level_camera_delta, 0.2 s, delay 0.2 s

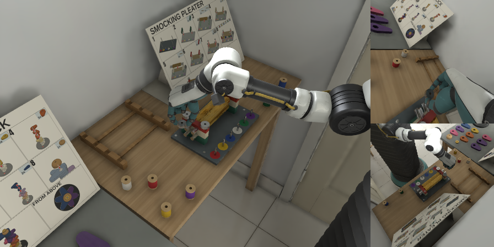R 13 676 674, 0 100 0, -100 0 5, 11, tips 14 28 124, 15 63 125, 7 44 63, -10 42 56, -22 42 51. Base. Camera 789, 2 71 70, 100 -3 0

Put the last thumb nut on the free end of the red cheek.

R548473584499478499489t502516495i503484495m500500500r500502499l500500500 B500500500
